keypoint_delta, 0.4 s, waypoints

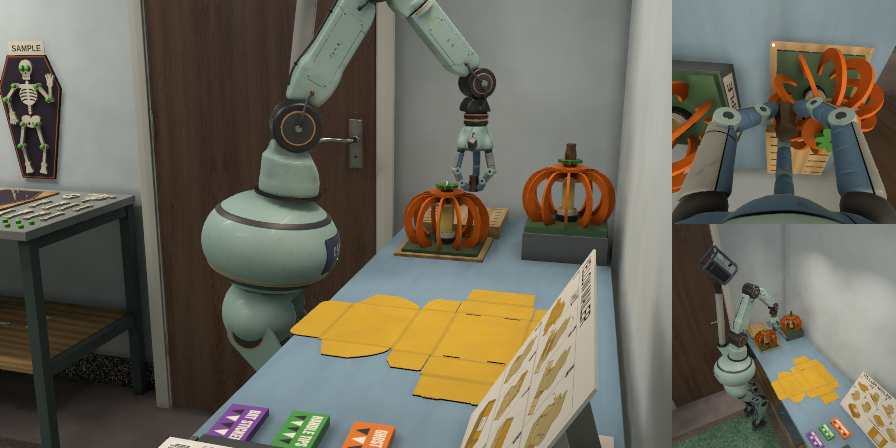R 342 346 1826, 1 100 0, -71 1 71, 20, tips 0 -15 145, 16 11 145, -16 10 145. Base. Camera 1307, 0 24 97, 100 1 0

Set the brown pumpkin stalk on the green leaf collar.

R459466548514501523482500480t500529481i464478470m537480469 B500500500
